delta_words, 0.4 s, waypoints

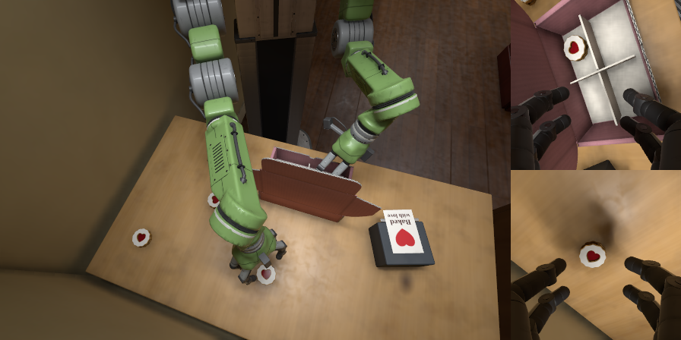R -25 648 64, 11 98 -17, 79 2 61, 65, tips 19 -41 147, 18 40 147, -18 40 147, -18 -40 147. L 160 632 292, -35 92 -19, 60 38 70, 60, tips 18 38 147, 18 -38 147, -18 -38 147, -18 38 147. Base. Camera 1561, -6 90 43, 100 6 0

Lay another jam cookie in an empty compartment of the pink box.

R right 13 down 28 near 23 tipaway 1 ccw 3 open 1t500500500i500501500m500501500r500499500 L right 0 tipaway 0 open 1t500500500i500500500m500500500r500500500 B500500500
